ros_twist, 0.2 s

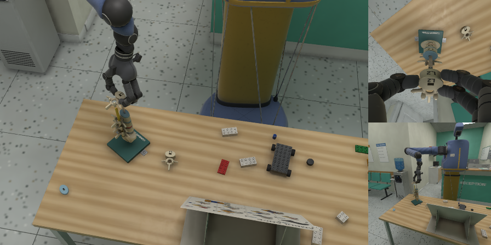R 532 -545 308, 23 -18 -96, 64 77 1, 33, tips 0 -29 159, 15 28 160, -15 26 159. Base. Camera 1376 -249 1415, -56 -5 -83, -6 100 -1

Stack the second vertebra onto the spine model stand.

twist: {linear: {x: -0.001, y: 0.004, z: -0.021}, angular: {x: 0.13, y: 0.07, z: -0.04}}
gripper: {position: 0.019}
thumb: {thumb_x: 0.000, thumb_y: 0.000, thumb_z: 0.000}
index: {index_x: 0.000, index_y: 0.000, index_z: 0.000}
middle: {middle_x: 0.000, middle_y: 0.000, middle_z: 0.000}
cmd_vel: {linear: {x: 0.000, y: 0.000}, angular: {z: 0.00}}
